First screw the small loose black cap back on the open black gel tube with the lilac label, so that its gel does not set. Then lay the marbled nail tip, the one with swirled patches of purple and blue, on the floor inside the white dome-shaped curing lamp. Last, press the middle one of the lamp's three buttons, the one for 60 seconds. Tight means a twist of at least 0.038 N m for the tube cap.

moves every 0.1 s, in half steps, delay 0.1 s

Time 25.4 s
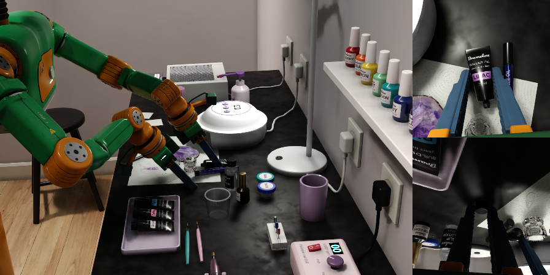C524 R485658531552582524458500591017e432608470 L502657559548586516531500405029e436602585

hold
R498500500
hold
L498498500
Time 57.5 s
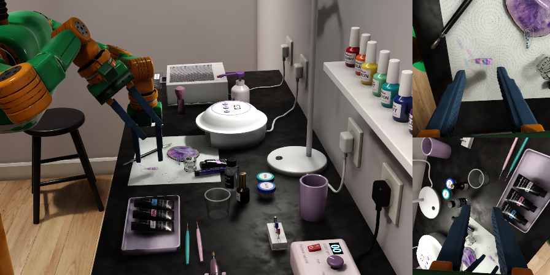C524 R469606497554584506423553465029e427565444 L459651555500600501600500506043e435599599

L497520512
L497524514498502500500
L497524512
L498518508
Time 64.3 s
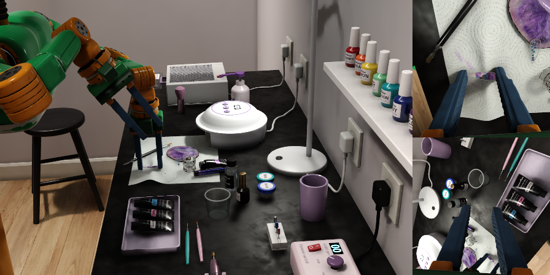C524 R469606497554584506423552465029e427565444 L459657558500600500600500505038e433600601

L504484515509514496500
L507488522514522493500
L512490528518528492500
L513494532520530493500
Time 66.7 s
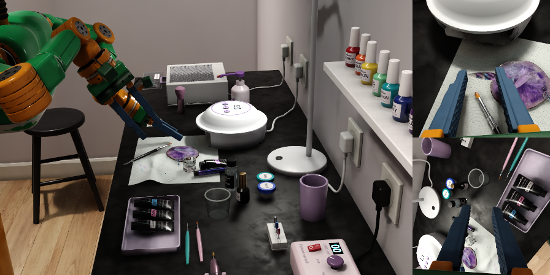C524 R469606497554584506423553464029e427565444 L476651594577561520529495404038e418589624

L508500527509530480500
L508500525507528479500
L506502518506522485500
L503500511504514491500
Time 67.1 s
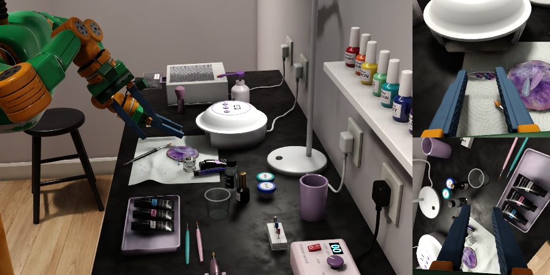C524 R469606497554584506423553464029e427565444 L478652599586550508511498401038e412588628

L501500504
L500500502
hold
L498498500
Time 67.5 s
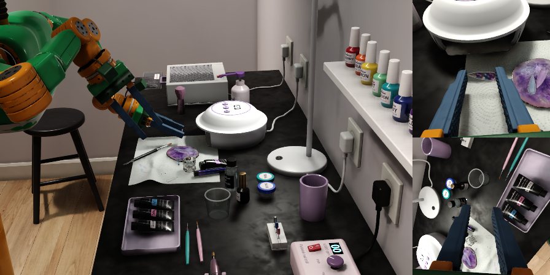C524 R469606497554584506423552464029e427565444 L478652600588547505506499400038e410587629

L500498498
L510500500
L522500501500500498500
L537502501
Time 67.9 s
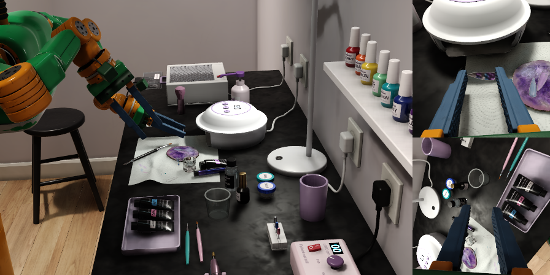C524 R469606497554584506423553464029e427565444 L481652601588547505506499400038e411588628

L547502501502502499500
L547502501e530500485
L541502502
L535502500
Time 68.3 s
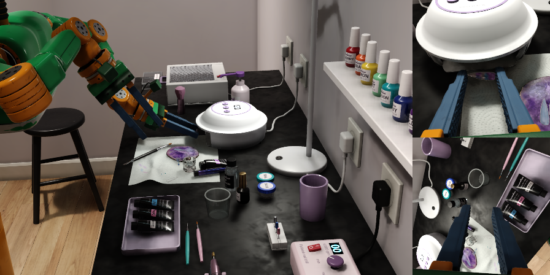C524 R469606497554584506423552464029e427565444 L491653601588546505505500400038e417588626

L529502501
L524502502
L522502501
L516504500
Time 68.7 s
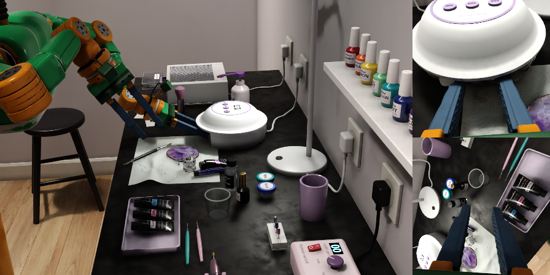C524 R469606497554584506423553464029e427565444 L497653602588546505506500400038e420589624

L511504498
L504504499
L502504500
hold
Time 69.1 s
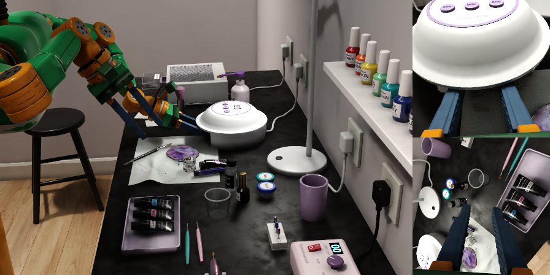C524 R469606497554584506423552464029e427565444 L499654602588546505506500400038e421589623

L498500500500500498509
hold
hold
hold
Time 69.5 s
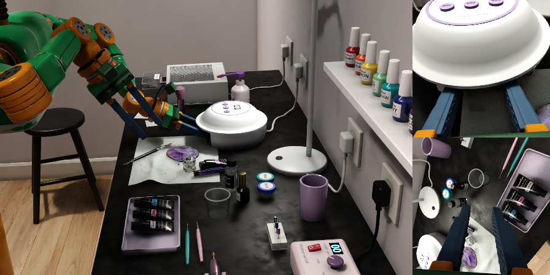C524 R469606497554584506423552464029e427565444 L499655602589546505506500400047e421590622

hold
hold
hold
hold
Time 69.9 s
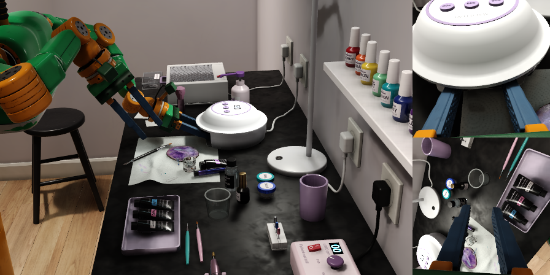C524 R469606497554584506423552464029e427565444 L499654602589546505506500400047e421590622

L498498500
L494496499
L490496500
L480494499
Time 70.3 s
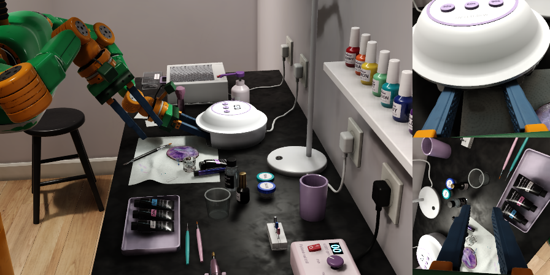C524 R469606497554584506423552464029e427565444 L498654602589546505506500400047e420589623

L469492499
L457492498
L449492498
L441492498
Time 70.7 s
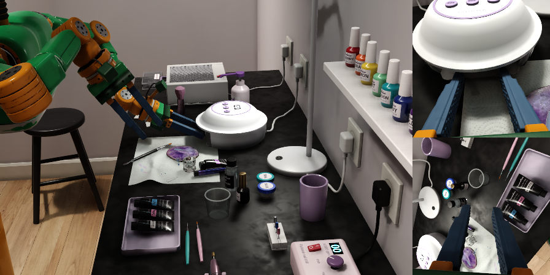C524 R469606497554584506423552464029e427565444 L490652601589546505506500400047e416588626

L435492497
L441492498
L455494497
L476496498
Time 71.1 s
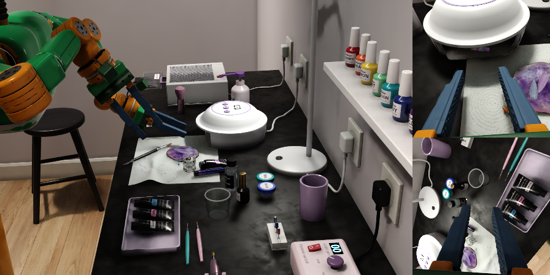C524 R469606497554584506423553464029e427565444 L478651600589546505506500400047e409587629

hold
hold
hold
L498500500
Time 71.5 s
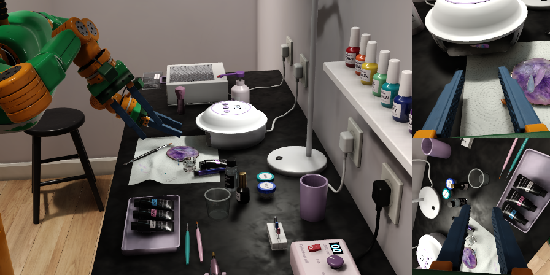C524 R469606497554584506423552464029e427565444 L477651600589546505506500400047e409587629

hold
L498494500500500502493
L498482500500500508500
L498460501501498515493
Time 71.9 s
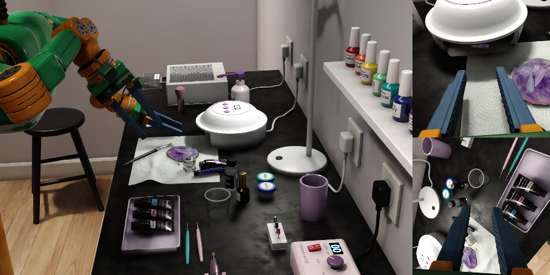C524 R469606497554584506423552464029e427565444 L477649600587548505506500400040e408586630

L499438504501498523500
L508430502500500527493
L523432499499502529500
L543444500499500531493e530462495
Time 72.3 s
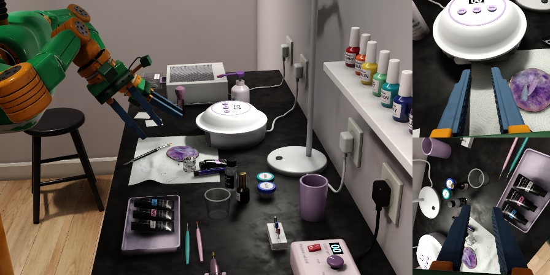C524 R469606497554584506423553464029e427565444 L479635601577564505506501400027e403576633

L564460501499500531500e561462484
L578470502499500529493
L580476503500500525500
L572484501500500518495
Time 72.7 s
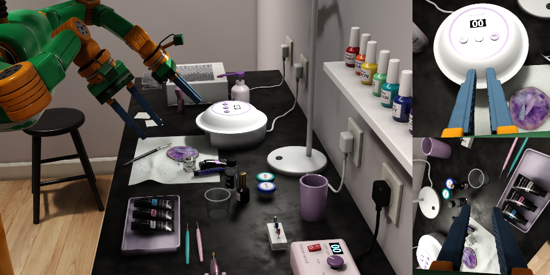C524 R469606497554584506423552464029e427565444 L495628601562579504506500400013e418569628

L564496501500500510500
L549504502501498504497
L532508504
L516506504
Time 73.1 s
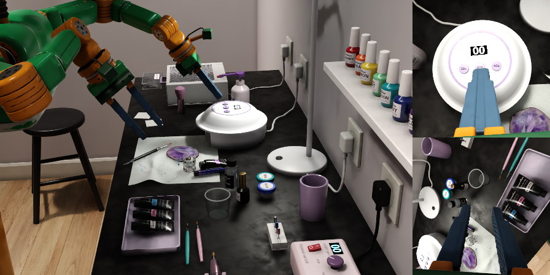C524 R469606497554584506423553465029e427565444 L506627601557582503506500400000e426567622

L503504503
hold
L498502501
hold
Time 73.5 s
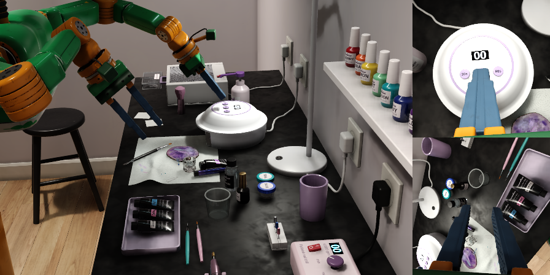C524 R469606497554584506423553464029e427565444 L507628602557582504506500400000e428568621

hold
L504508501
L510516500
L513522499
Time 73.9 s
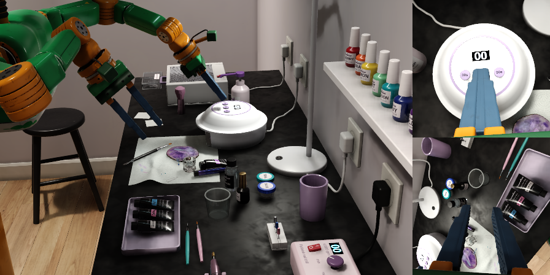C524 R469606497554584506423553464029e427565444 L508630602557582504506500400000e429569620

L513522499
L506518499
L500514500
L498510501
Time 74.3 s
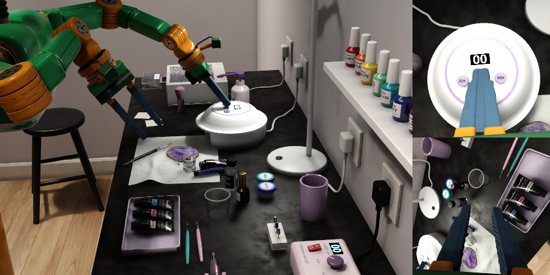C524 R469606497554584506423552464029e427565444 L511634602557582504506500400000e430571618

L496510499
hold
hold
L496500499
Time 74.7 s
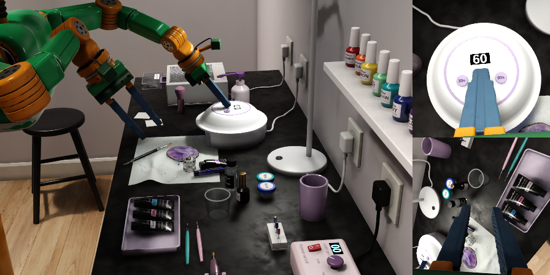C524 R469606497554584506423553464029e427565444 L511634602558581504506501400000e431571618

L496488501500500502540
L487468501500500502540
L475448500500500500538
L457438498e469470525
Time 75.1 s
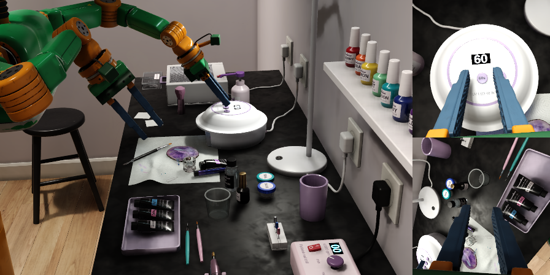C524 R469606497554584506423552464029e427565444 L508628602557582504506501400048e428568620

L445438497e462470528
L441440498e458474527
L443444499
L455456499
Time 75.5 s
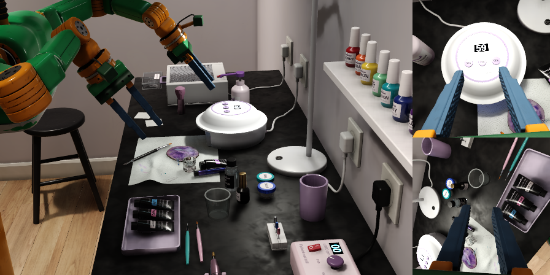C524 R469606497554584506423553464029e427565444 L497615602558581504506500400048e419563626

L471472499
L484486498
hold
hold
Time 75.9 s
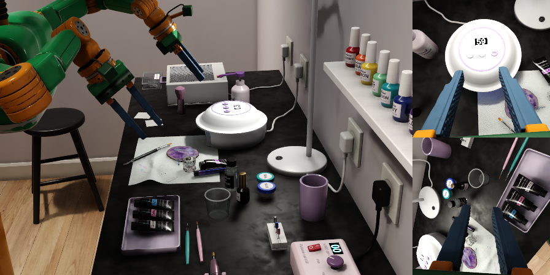C524 R469606497554584506423552464029e427565444 L493612601558582504506500400048e416562628

hold
hold
hold
hold
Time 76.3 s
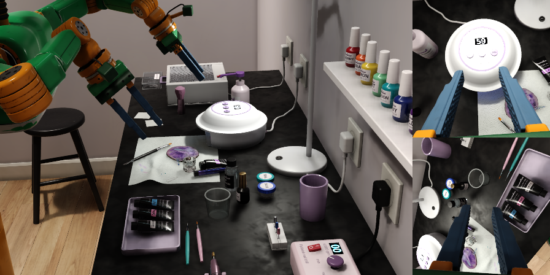C524 R469606497554584506423552464029e427565444 L493612601557582504506500400048e416562628

hold
hold
hold
hold
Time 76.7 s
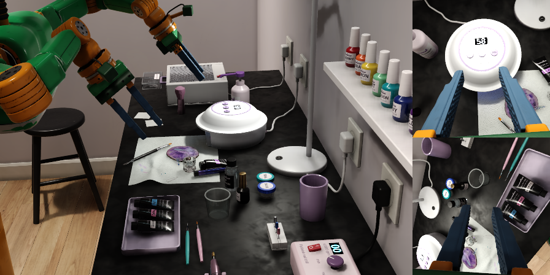C524 R469606497554584506423552464029e427565444 L493612601557582504506500400048e416562628

hold
hold
hold
hold
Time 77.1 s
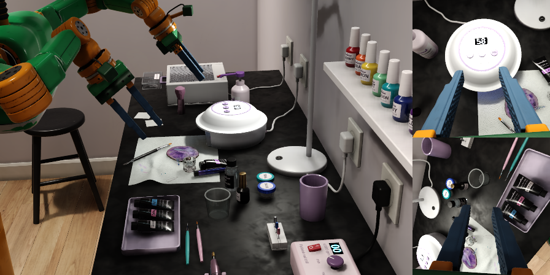C524 R469606497554584506423552464029e427565444 L493612601557582504506500400048e416562628

hold
hold
hold
hold
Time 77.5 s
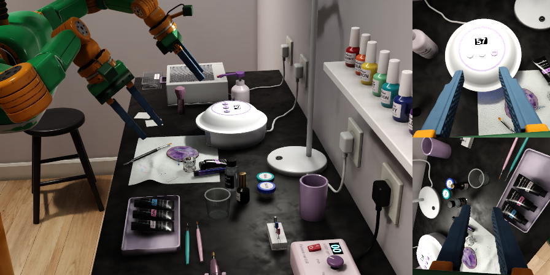C524 R469606497554584506423552464029e427565444 L493612601557582504506500400048e416562628

hold
hold
hold
hold
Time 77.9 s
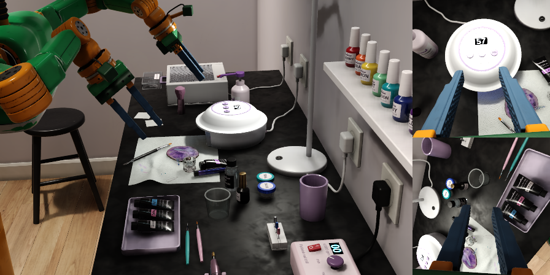C524 R469606497554584506423552464029e427565444 L493612601557582504506500400048e416562628

done
